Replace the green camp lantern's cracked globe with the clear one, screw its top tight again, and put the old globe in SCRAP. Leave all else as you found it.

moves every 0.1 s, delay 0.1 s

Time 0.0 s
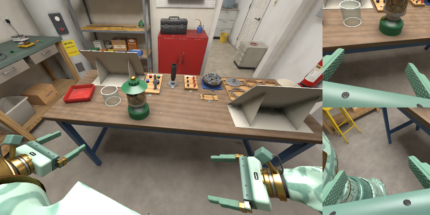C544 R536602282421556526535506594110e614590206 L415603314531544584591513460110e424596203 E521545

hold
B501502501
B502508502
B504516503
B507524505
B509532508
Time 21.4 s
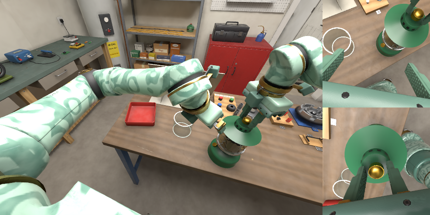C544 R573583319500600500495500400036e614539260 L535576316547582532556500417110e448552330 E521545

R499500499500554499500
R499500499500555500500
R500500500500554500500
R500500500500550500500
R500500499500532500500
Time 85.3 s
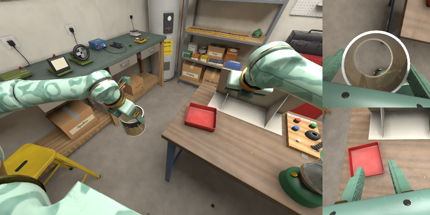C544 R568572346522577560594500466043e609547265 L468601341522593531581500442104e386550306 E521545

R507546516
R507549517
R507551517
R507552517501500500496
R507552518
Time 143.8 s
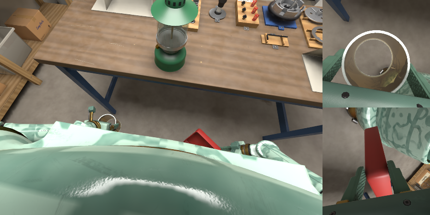C569 R578685259439579502438453437040e615583214 L425672295506592538599500483104e372569259 E510569

R500479500e497482497 L499479500e500480497
R500479500e497482497 L500479500e500480497
R500479500e497482497 L500479500499500500500e500480497
R500479499499500500500e497482497 L500478500e500480497
R500479499e497482497 L500479499e500480497
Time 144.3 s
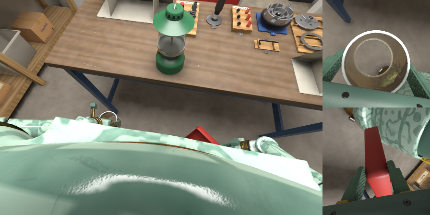C569 R579685264439579501438453437040e614585217 L426672299506593537599500483104e373570262 E510569

R499479500e497482497 L500479499e500480497
R499480500e497483497 L500480499e500481497
R500482499e496484497 L500482499e501482497
R500484499e494485499 L500484500e502483497
R500487499e493488500 L500487500e503486498
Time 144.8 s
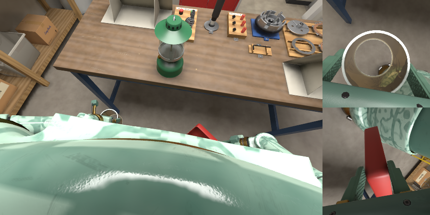C569 R579686267439579501438453437040e612587219 L426673302506593537599500483104e374571264 E510569

R500491500500500501500e495493499 L500491499e501491499
R500494500e498496498 L500494499e500495499
Re500498498
hold
hold
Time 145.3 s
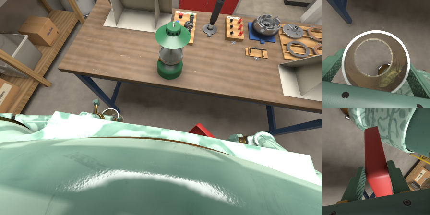C569 R579688268439579500438453437040e611589220 L427675303506593537599500483104e375573265 E510569

hold
E490493
E465474
E433451
E408433
E401429
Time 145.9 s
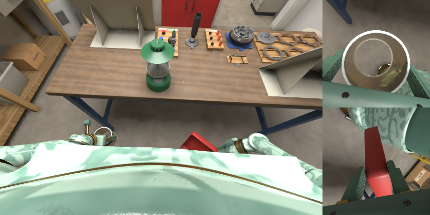C557 R568691285441579483458453423040e611592248 L411678277496593537599500511104e372576225 E494557

E417440
E448463
hold
hold
hold
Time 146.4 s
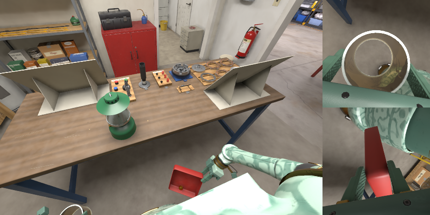C547 R554694298447579470477453415040e605595271 L403681253487593535594500534104e377579194 E480547

hold
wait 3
B500504500
B500510500
B499516500
B499522500
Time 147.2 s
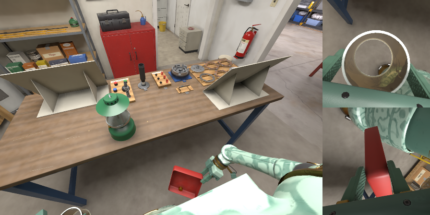C547 R553694298446579470478452415040e603595271 L403680253487593535594500534104e376579193 E480547

B499527500
B498533500
B498539500
B498543501
B498547501
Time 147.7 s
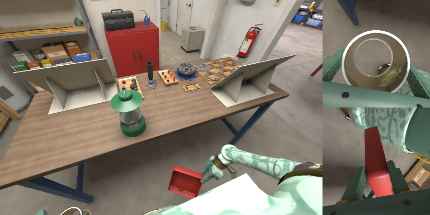C547 R553694298446579470478452415040e602595271 L403680253487593535594500534104e374579192 E480547

B498549500
B498551500
B497552500
B497554500
B498554501
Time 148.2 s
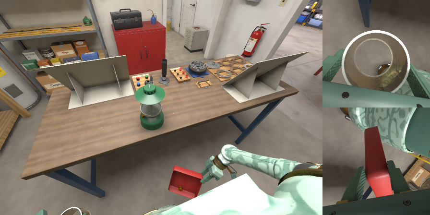C547 R553694298447579470478452415040e604595272 L403680253487593535594500534104e377579193 E480547

B498553501
B497552500
B498549500
B498545500
B498541500
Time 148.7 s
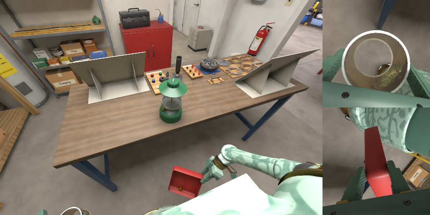C547 R554693298447579470477453415040e603595271 L403681253487593536594500534104e375579193 E480547

B498537501
B498532501
B499527500
B500521500
B499514500
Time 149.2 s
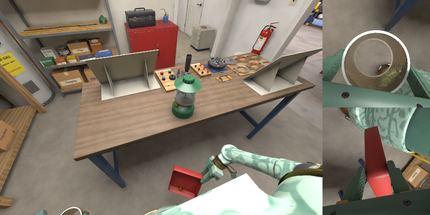C547 R554693298447579470477453415040e604595272 L403681253487593536594500534104e376579193 E480547

B499508500
hold
hold
hold
L500499500
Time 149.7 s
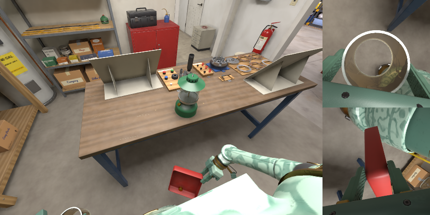C547 R554694298447579470477453415040e605595271 L403681253487593535594500534104e377579193 E480547

hold
hold
R505502495501496500500 L497493501
R511504488501491499500 L494486502500499500500
R521507477502483497500 L490478503500497500500
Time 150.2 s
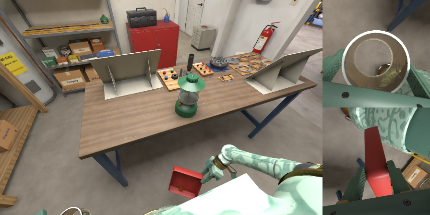C547 R555694296449580468481453414040e605595271 L402679253487593535594500534104e376576193 E480547

R531511468503475495500 L487472505500497500500
R539512463503469494500 L486469506500497500500
R545510461502466494500 L486470506500497500500
R548508463501464494500 L485469506501497500500
R548505467500464495500 L485469506501497500500
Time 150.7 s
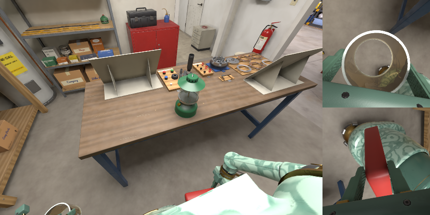C547 R575701277480586453524458413040e608593269 L395663256485593534592500539104e370564192 E480547

R549502472498463495500 L486470506500497500500
R551500476496461495500 L486469507500497500500
R550497482496461495500 L487469508500497500500
R550495486495460495500 L486469509500497500500
R546493492494461494500 L487470510501497500500
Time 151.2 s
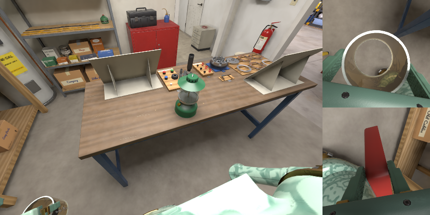C547 R602702264526584452571450451040e611590268 L387647259483593533590500545104e367551191 E480547

R543491498493461494500 L488469511501497500500
R538490504493462494500 L490470513500497500500
R533490509493463494500 L490470514500497500500
R528489515493462494500 L490470516500497500500
R524488519493461494500 L492471516500497500500
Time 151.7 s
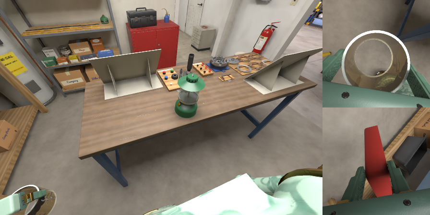C547 R624697266564574478577438516040e612589268 L381631266482593532587500549104e366543190 E480547

R517488522494462493500 L492471517501497500500
R510488524495464493500 L492471517501497500500
R503489525495465494500 L491471517500497500500
R496489526496464494500 L492471517500498500500
R489490526497465495500 L492471517501498500500
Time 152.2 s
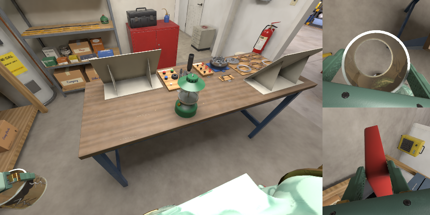C547 R629691280571564527532435569040e614587268 L376614276480593531584500554104e366543192 E480547

R483490525498467496500 L492472516501497500500
R478491523499468496500 L494478513
R473491521501468497500 L496485509500499500500
R468490519502468498500 L498492504500499500500
R464490516502469500500 L499497501
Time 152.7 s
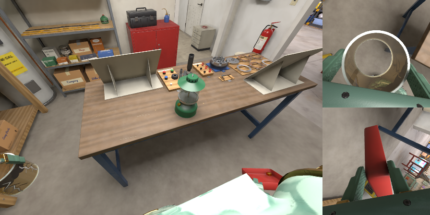C547 R618686291548561563486434574040e615585269 L373604282479593531582500557104e365545196 E480547

R462490512502471501500
R462489508503473502500 L500499500
R459488505504474504500
R457487502504475505500e499498508
R456486499504475506500
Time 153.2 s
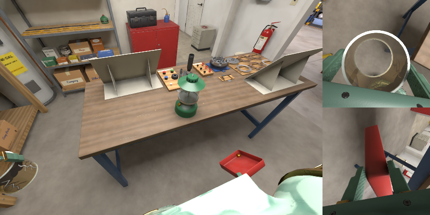C547 R594679296501557582452429551040e616583273 L373603282479593531582500557104e365545196 E480547

R456484497504475507500
R455482494504476509500
R455481491503477511500
R456479490503478512500
R457477489503479512500
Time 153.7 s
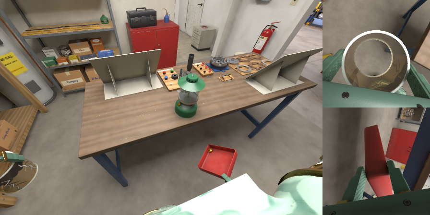C547 R570670292455548575449417522040e616579277 L373604282479593531582500557104e365545196 E480547

R457474488502480513500
R457471488501480515500e498493514
R459470489501480516500
R460469491500481516500
R458466494499481516500
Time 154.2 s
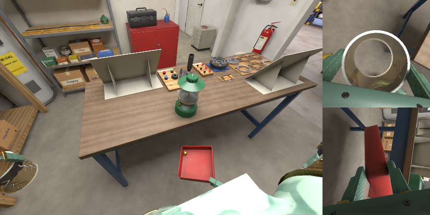C547 R549656286422532553465407506040e616575284 L373604282479593531582500557104e365545196 E480547

R458464497499481516500
R457461502499482516500e498490513
R458460506499483516500
R461462510499485514500
R466466512500487511500
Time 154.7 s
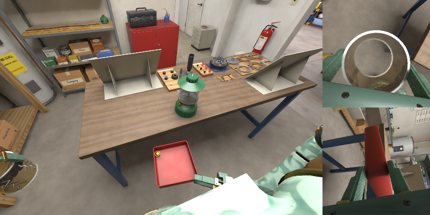C547 R527636285403509521491400500040e614569292 L373604282479593531582500557104e365545196 E480547

R475474510500491508500
R485484507500495505500
R493492504
hold
hold
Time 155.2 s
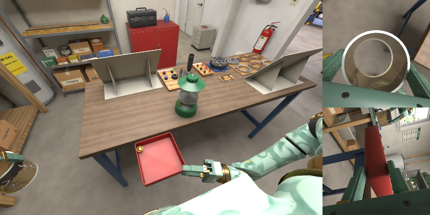C547 R518627289400501509499400500040e613568296 L373604282479593531582500557104e365545196 E480547

hold
B502501501
B507505505
B514509509
R498499501501500501500 B520513513
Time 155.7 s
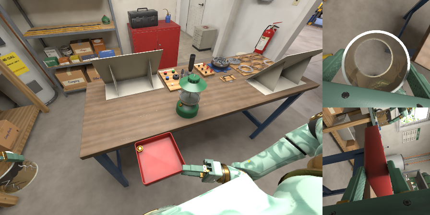C547 R517627289400500509500400500040e612568296 L373603282479593531582500557104e364545196 E480547

R498499501 B525515517
B527516518
B526516517
B523515515
B518512512
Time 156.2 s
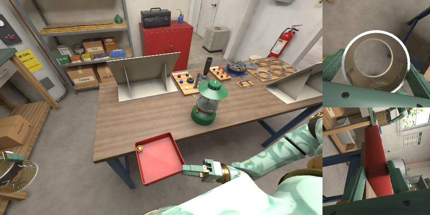C547 R518627289400500509500400500040e614568294 L373604282479593531582500557104e366545195 E480547

B511507508
hold
hold
hold
hold
